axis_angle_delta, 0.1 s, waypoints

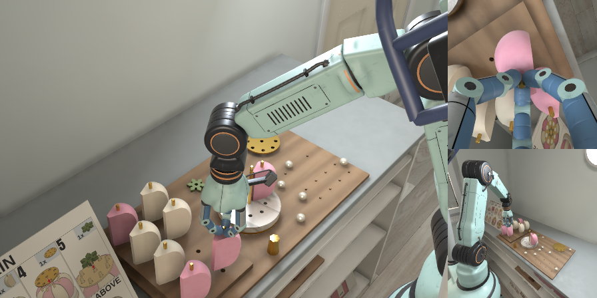R 362 212 168, 0 0 -100, -49 87 0, 3, tips 0 -10 146, 7 5 147, -8 5 146. Base. Camera -87 742 970, 50 -58 -65, -75 -67 2

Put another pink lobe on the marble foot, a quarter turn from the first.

position: 0.3 -2.5 7.2; rotation: 0.02 0.01 -1.00 15.9; gripper: 0.0; thumb: 0.0 1.0 -0.6; index: -1.2 -0.9 -0.9; middle: 1.1 -0.8 -0.8
base: 0.0 -0.1 0.0
